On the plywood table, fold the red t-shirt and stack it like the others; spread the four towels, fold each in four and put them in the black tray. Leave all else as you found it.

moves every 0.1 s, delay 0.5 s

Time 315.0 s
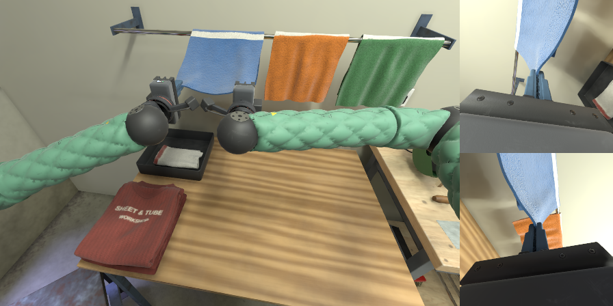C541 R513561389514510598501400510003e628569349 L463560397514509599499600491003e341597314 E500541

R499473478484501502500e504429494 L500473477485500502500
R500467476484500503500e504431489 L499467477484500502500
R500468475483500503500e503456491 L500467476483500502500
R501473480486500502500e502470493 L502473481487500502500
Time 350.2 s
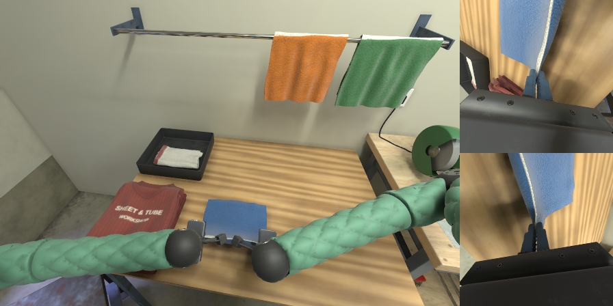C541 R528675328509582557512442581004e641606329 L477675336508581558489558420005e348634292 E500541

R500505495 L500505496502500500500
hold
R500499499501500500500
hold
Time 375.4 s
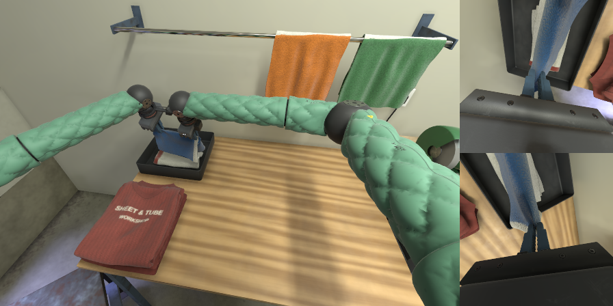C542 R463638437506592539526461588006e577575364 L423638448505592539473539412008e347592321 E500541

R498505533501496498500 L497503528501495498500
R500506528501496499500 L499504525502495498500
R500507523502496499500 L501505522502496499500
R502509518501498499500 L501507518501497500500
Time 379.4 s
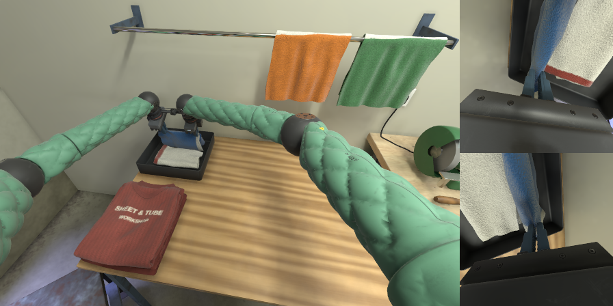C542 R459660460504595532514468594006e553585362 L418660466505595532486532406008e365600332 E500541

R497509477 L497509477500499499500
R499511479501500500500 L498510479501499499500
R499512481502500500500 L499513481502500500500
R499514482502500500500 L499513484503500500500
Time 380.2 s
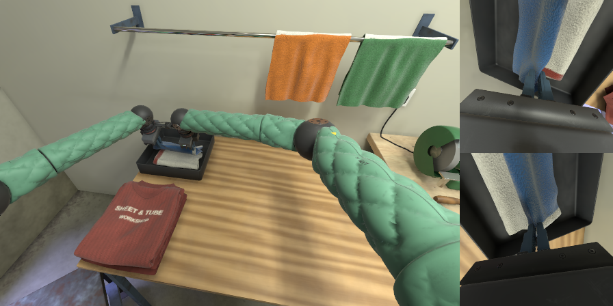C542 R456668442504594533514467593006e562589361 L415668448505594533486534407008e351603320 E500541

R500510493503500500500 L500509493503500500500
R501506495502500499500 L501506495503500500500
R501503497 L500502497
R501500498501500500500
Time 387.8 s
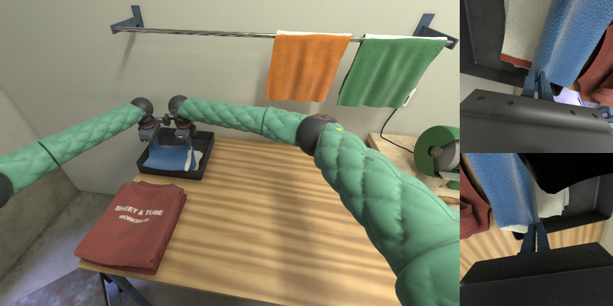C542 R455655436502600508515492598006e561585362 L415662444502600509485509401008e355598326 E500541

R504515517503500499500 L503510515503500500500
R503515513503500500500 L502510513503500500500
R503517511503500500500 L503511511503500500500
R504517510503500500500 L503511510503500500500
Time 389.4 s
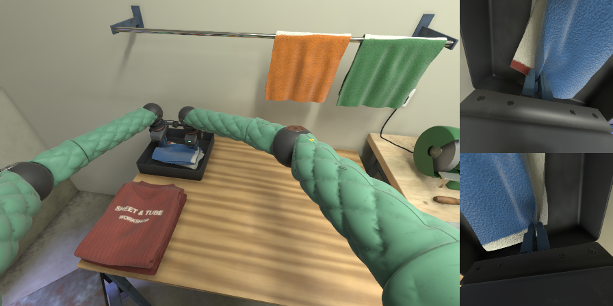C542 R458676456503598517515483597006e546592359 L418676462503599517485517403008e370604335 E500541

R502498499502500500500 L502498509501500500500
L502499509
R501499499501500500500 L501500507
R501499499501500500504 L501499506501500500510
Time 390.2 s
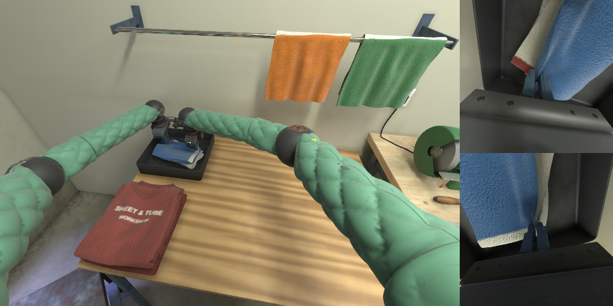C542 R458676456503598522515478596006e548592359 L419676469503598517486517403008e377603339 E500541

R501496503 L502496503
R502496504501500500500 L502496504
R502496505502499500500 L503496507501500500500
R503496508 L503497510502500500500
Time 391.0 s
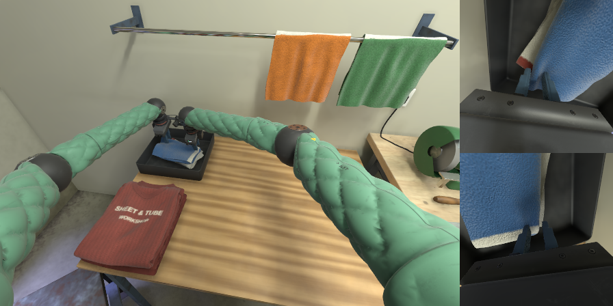C542 R459675459503597524514476596024e548592359 L419675473503598518486518403024e381602342 E500541

R501490501501500500500 L501490504503500499500
R500485499 L501485500
R501482499 L500482498502500500500e507494506
R501481498 L501481498503500500500e505493506
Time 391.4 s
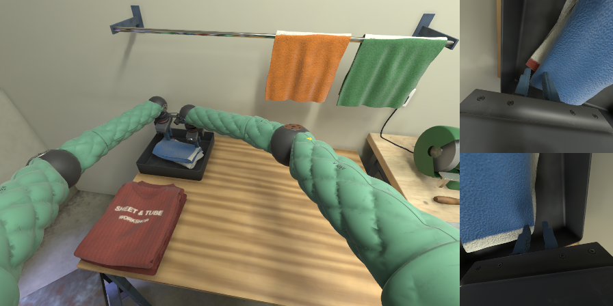C542 R460674464504596527514473595024e544591359 L420675479503598520486520403024e386601345 E500541

R500484494 L500484495
R500488489499500500497 L500488490500500500497
R500492482 L498491483
R497493476498500501500e500501500 L499492477500500500496
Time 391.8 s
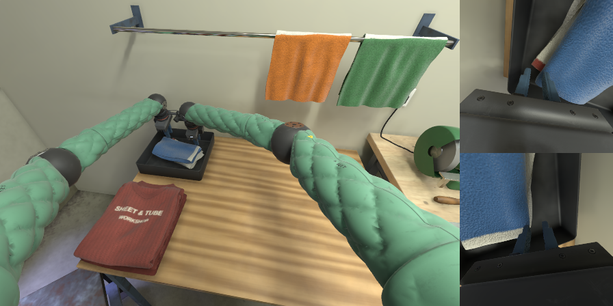C542 R460670465504596527514473595024e546589360 L420670480504597523486523404024e384599344 E500541

R496494469498500501497 L497493470
R496494468 L496495468
R498497478499500500500 L497496479
hold
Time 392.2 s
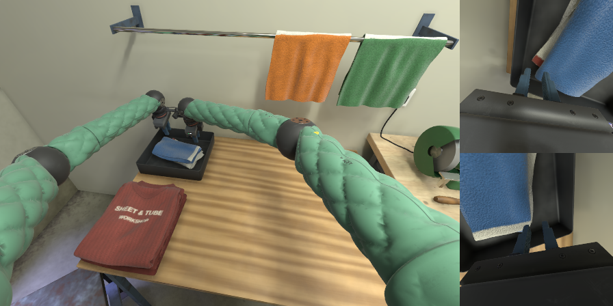C542 R459665460504596526514473595023e550587361 L420665476504597524486524404021e377598341 E500541

R501499499
hold
hold
hold
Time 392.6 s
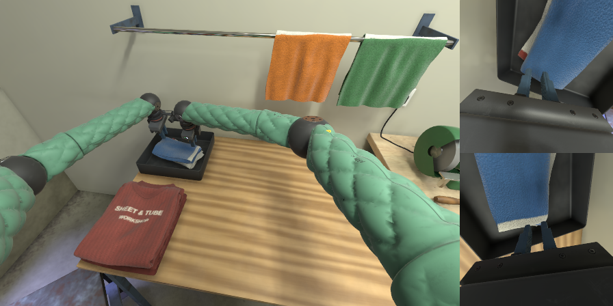C542 R458663450503597525514475596020e558587362 L418663465504597525486525404020e367599334 E500541

hold
R501497498 L500497498
hold
hold
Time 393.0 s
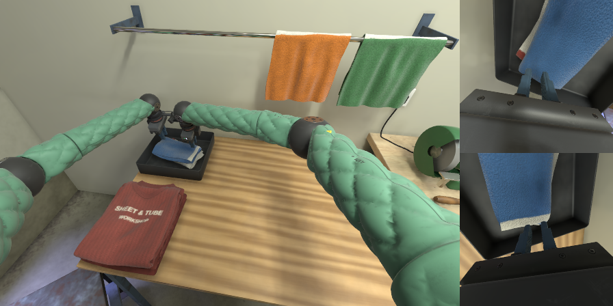C542 R457664449503597524514476596020e557587361 L418664465504597524486524404020e367599334 E500541

hold
hold
R499505495499503501497 L500506500499503501497
R497513492498506502496 L499514501498506502496
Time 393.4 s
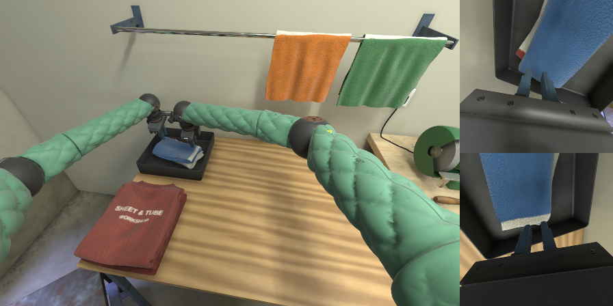C542 R458663449503597524514476596020e558587362 L418663465504597524486525404020e366599334 E500541

R497516491497508502500 L499517502497508502500
R499515493497508502500 L499515502497508502500
R500513495497507502500 L501513501497507502500
R500512496497507502500 L500512500498507502500
R500510497 L500510499
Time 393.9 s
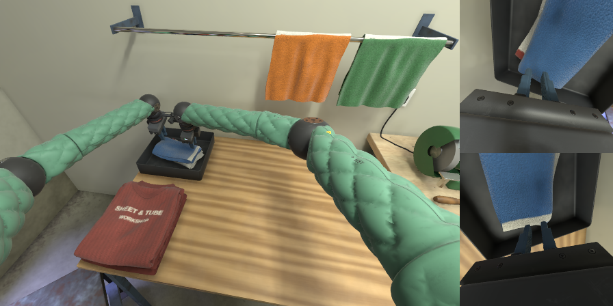C542 R457667448503597522519477596017e557589361 L417667466503597522481523404016e368600335 E500541

R501510498500502501497e482508497 L501510498500502501497
R500509498 L501508499
R501507499 L501506499
R501504499 L501503499
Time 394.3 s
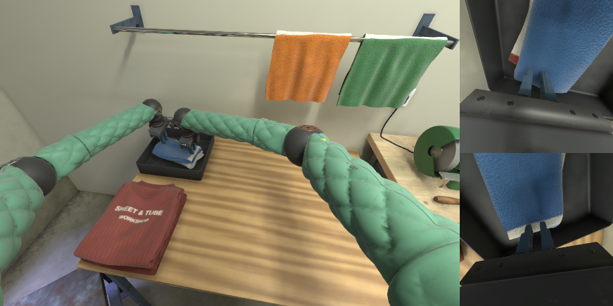C542 R456673446503598517530483594016e554594359 L417674467503598518470518406016e373602337 E500541

hold
hold
hold
hold
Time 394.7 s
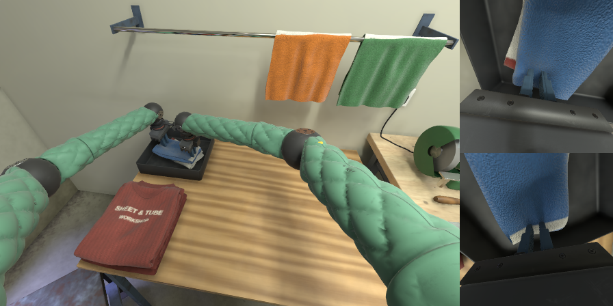C542 R456678446502598517532483593013e553595359 L417678467503598518468517407013e374603338 E500541

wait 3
R503499502500498499500 L501500500500498499500
R504499506500496499500 L501500501500496499500
R504499509501495499500 L501500501500495499500
R505499509501495499500 L501499502500495499500
R505499508501496499500 L501499502500495500500
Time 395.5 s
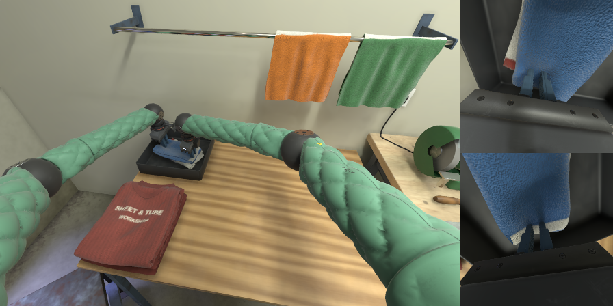C542 R456678446502599517531483593013e553596359 L417679467503598518469517407013e374603338 E500541

R505499508500496499500 L501499502500495500500
R505499509500495499500 L501499502500495499500
R504498508501495499500 L501499502500495499500
R504498508501495499500 L501500502500495499500
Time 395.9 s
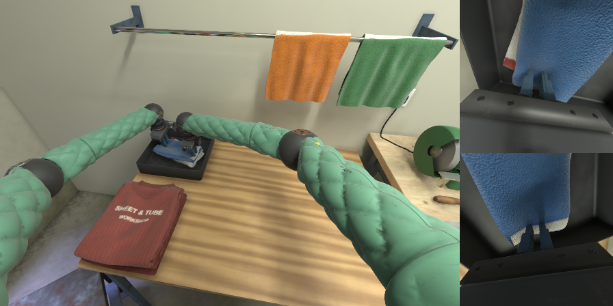C542 R457679450503598518524482595013e551595359 L417679468503598517475518405013e376604338 E500541

R504499508501496499500 L502500501500495499500
R504499508501496499500 L502499501500495499500e517499511
R504498508501496499500 L501499501500496500500
R504498508501496499500 L501498502500496500500
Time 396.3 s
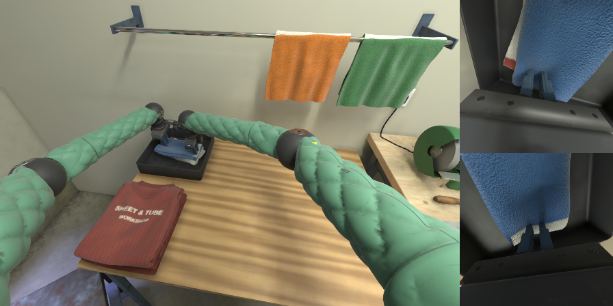C542 R459679454503598518517482597013e549595359 L417679470503598517482517403013e377604339 E500541

R504499508501496499500 L501499502500495499500
R503498508501496499500 L501499502500495499500
R503498507502496499500 L501500501500496499500
R504498507502496499500 L502499502500496499500
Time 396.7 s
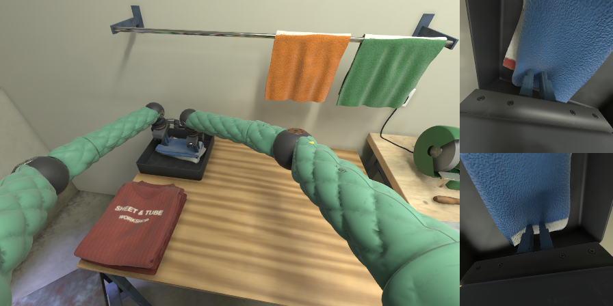C542 R460679458503598519511481598013e546594359 L417679470503599517489517402013e378603340 E500541

R504498508501496499500 L502499502500496500500
R504498508501496499500 L502499502500496500500
R503498506501496499500 L501499501500496499500
R502498503 L501499500
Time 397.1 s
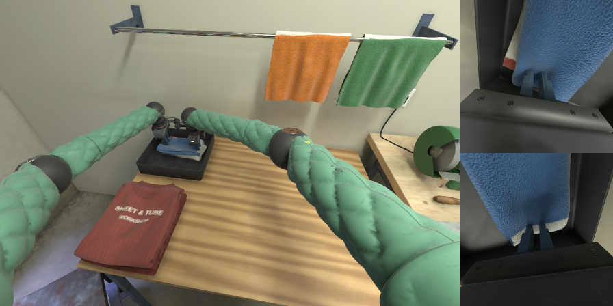C542 R461679462503598521505479598013e543594358 L417679472503599517496517402013e380603341 E500541

L501499499
hold
hold
R503492498500504501500 L499492499502504501500
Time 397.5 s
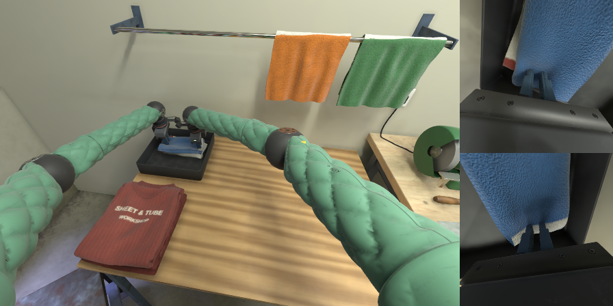C542 R462679466503598522499478598013e540593358 L418679473503599517501517401013e381603342 E500541

R503485498500508502500 L497485499503508502500
R504480498500510503500 L497480498503510503500
R504478497501510502505e491492501 L500477497504509502505
R505475494505506501500e505490504 L500473493507506500500
R504470489510502499510e519489505 L502470488510502499506
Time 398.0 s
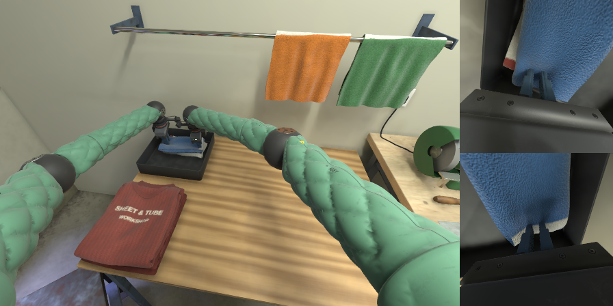C542 R462678466504598522501478598013e540593358 L418678473503598517499518402013e381603341 E500541

R505467483512500498500e525490505 L503467483512500499500
R505467478512500499505e527489504 L506467479512500498504
R506469476512500499500e526488503 L507468477513500498500
R508473476512500498504e521489502 L509472477513500498504
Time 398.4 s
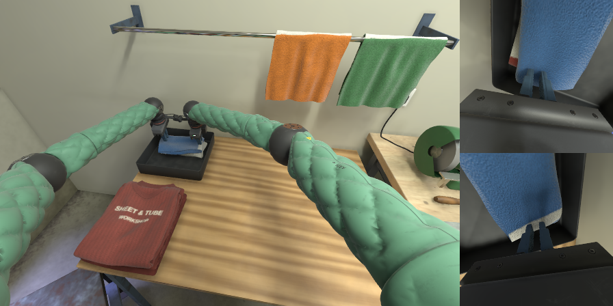C542 R463671465504597523514477596013e548588360 L416671472503597522487522403018e373600338 E500541

R512477475513500498500 L512477476513500497500
R516480475514500498504 L516480475514500497504
R521483474515500498500 L522483474515501498500
R526484472515500498504 L527483472516501498504
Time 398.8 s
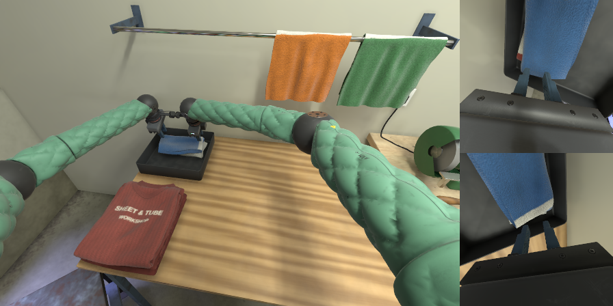C542 R465656457506591542513458590028e566580363 L418656464505591541487542410027e357599327 E500541

R531485471515500497500 L532484471516500498500
R535485471515500497504e533495494 L535485471516500497504
R538486472515500498500e533494493 L538487472515500497500
R539487475515500498504e531497492 L538488475515500498504
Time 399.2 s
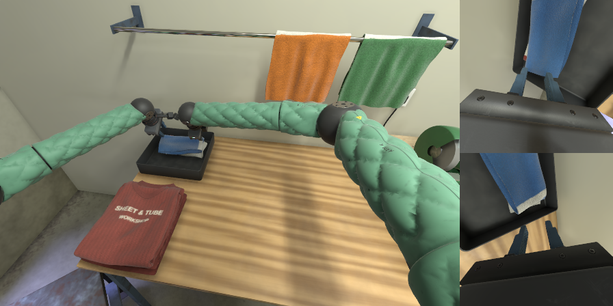C542 R472647446509579560512439578036e581575363 L425647453508580560488560421035e347600316 E500541

R539489479515500497500e530499491 L539488478515500498500
R541489482516501497500e530500490 L541489481516500498500
R541488485515501498500e530500489 L541489486516500498500
R543489487515500498500e532501487 L543489487516500498503
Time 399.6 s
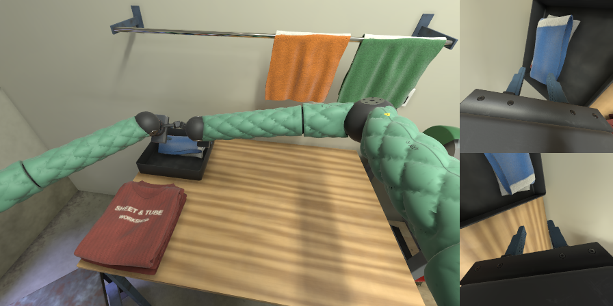C541 R486641434511563577509422562044e598571361 L439641441511563577491578437043e344607309 E500541

R546490488516500497500e532501486 L546489488516500498500
R549490488516500497504e532502484 L549490488516500497500
R549491488516500498500e532501483 L550491488516500497500
R550491488516501498505e534501481 L551491488516500498503
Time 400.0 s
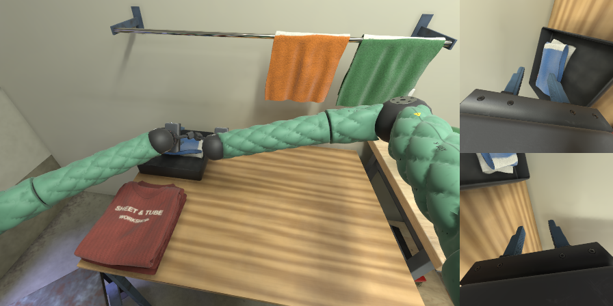C541 R500637427513546588507411545048e612570356 L454637434512546588493589454047e349618308 E500541

R551492488516501497500e533502480 L552492488516500498500
R551491489516500497500e532500479 L551491489517500498500
R547491490516500498500e528502480 L547491490516500498500
R545490491516500498503e526503480 L546491490516500498500
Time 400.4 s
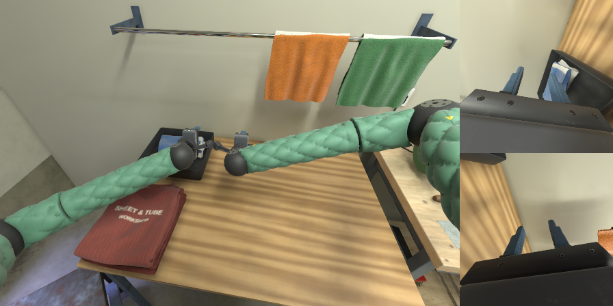C541 R520633422514524596503403524052e628568348 L473633429514524596497597476050e361633309 E500541

R540490492516500497500e524507480 L541490492516500498500
R535489494515500497500e524517477 L536489493516500497503
R532489495515501498500 L532489494516500497500
R530489496515500498500e517517481 L529489496515500498500e532508508
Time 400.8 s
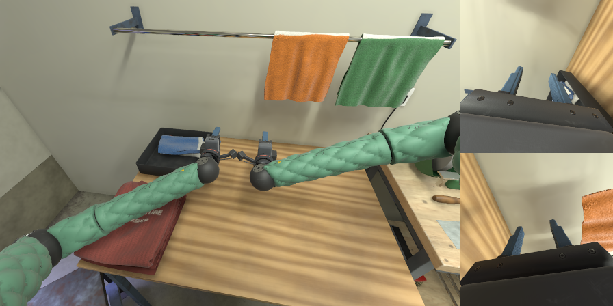C541 R541630418514500599500400500053e642568339 L494630425514500599500600500053e379647310 E500541

R527488499515500498500e515517481 L527488499515500498500e530502512
R527488501515500497500 L526488501515500498500e531500514
R526487503515500497500 L525488503515500498500e531498515
R525486505515500498500 L525486505515500497500e532495518
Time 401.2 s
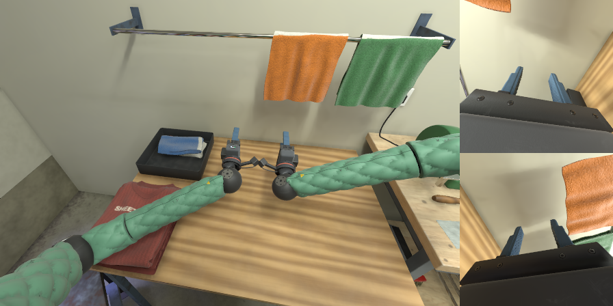C541 R560625415514474596496403475056e653572329 L513625422514474596504597526056e394655311 E500541

R522487507515500498500e503511494 L523487507514500497500
R520487508515500498500e502518493 L521486508514500498500
R519486508515500498500 L518486509515500498500
R516486508514500498500 L516486509514500498500
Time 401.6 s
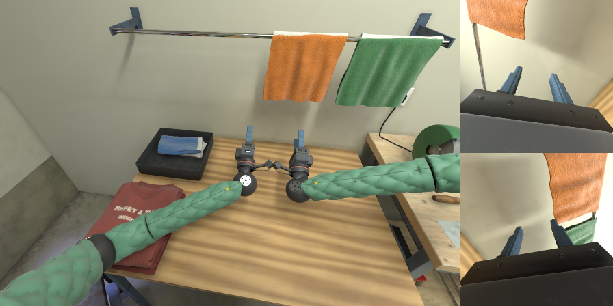C541 R570621416513456589493410456056e659576322 L524621422513456589506590544056e406655316 E500541

R509490506509500498500 L509491505508500499500
hold
L498498498
hold
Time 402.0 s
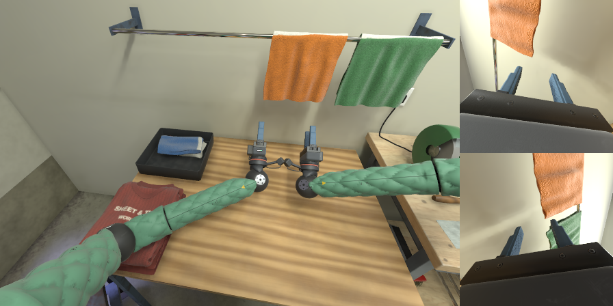C541 R580616419511437577491422437056e661580319 L534616426511437577509578562056e418651324 E500541

hold
L500499499
L500500500
R498500501 L499500500
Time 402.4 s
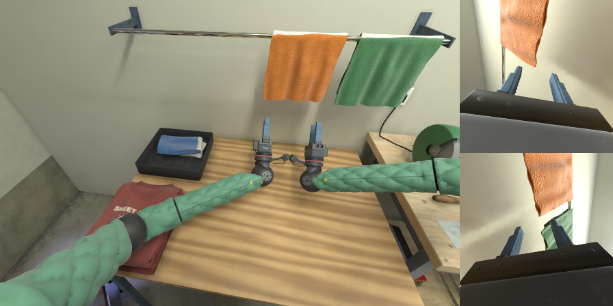C541 R584614421510429569489430429056e660580319 L537614428510429570510571570056e421649326 E500541

hold
L498499499
hold
hold
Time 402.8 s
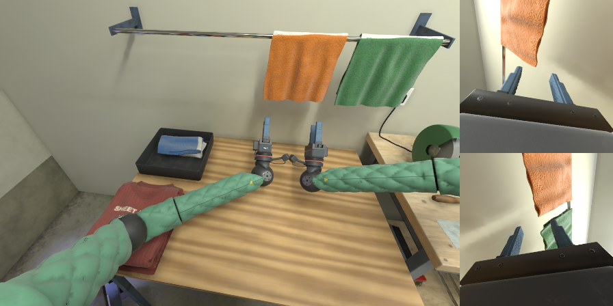C541 R584614421510429570489430430056e660580319 L537614428510429570510571570056e422649327 E500541

R499489503 L500491505501501500500
R500480508 L500484512
R500476510 L499480515
R500478509499500500500e497493505 L500481514
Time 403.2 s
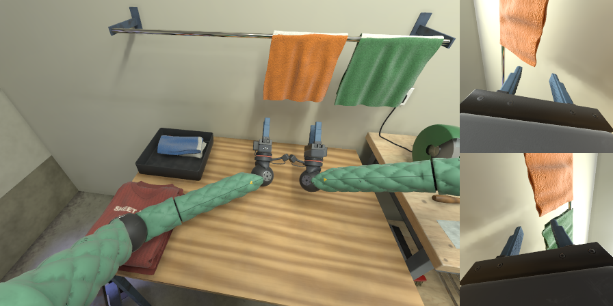C541 R584614422510429570489430430056e660580319 L537614428510429570510571570056e422649327 E500541

R500479509e496493506 L500482513
R500480510e496494506 L500483512
R500482512500500500500e495495507 L500483513
R501482513 L501483514
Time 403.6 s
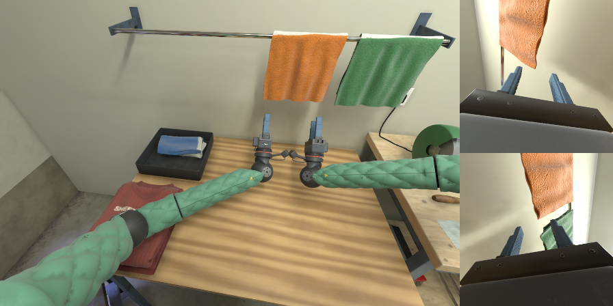C541 R584608425510429570490430430056e660578319 L537609433510429570511570570056e423647329 E500541

R502482514 L501483514
R501485513 L501484513
R500488510 L501488510
R500490506500500500486 L500490506500500500485
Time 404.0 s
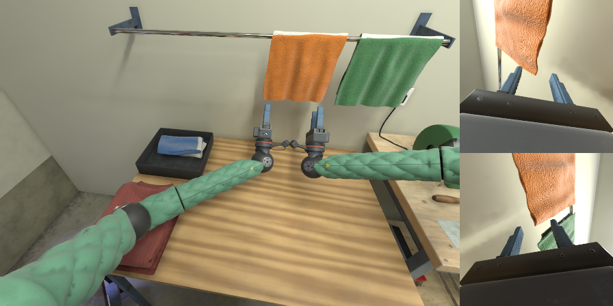C541 R584600430510429570490429430056e661573320 L538602439510429570511570570056e425643333 E500541

R499493502
R499495499500500500478 L499496498500500500471
R498497497 L499497496
R499497496500501500486 L498497496500500500486
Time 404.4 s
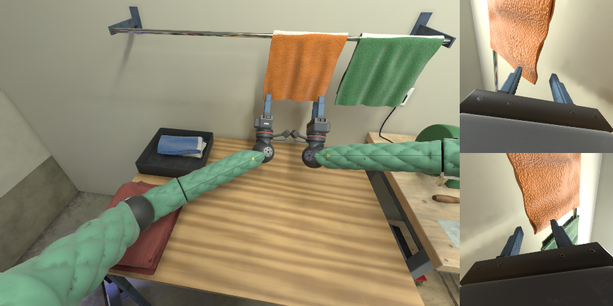C541 R585594436510429570490429430056e660571321 L539597445510429570511570570056e427639336 E500541

R499498495 L498498496
R498498495500500500493 L498498496500500500493
R498498496500500500493 L499498496500500500493
R499498497500500500495 L499498497501500500495
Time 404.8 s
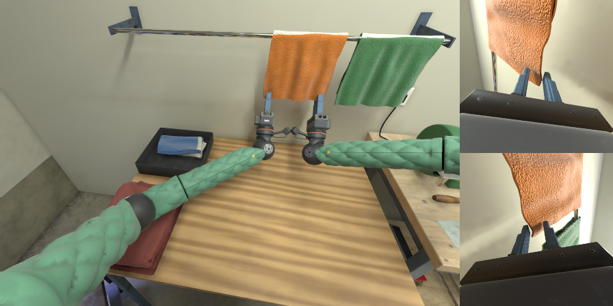C541 R585593436511430570490429430028e660570321 L539595445510429570511570570027e427638337 E500541

R499498498
hold
hold
hold
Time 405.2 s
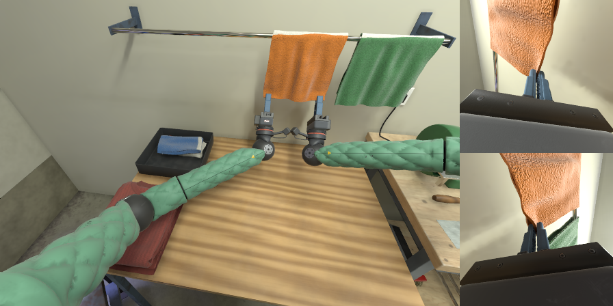C541 R585593435511430570490429431003e661571320 L539595444510429570511570570002e426639336 E500541

hold
hold
hold
R498497498 L498497498
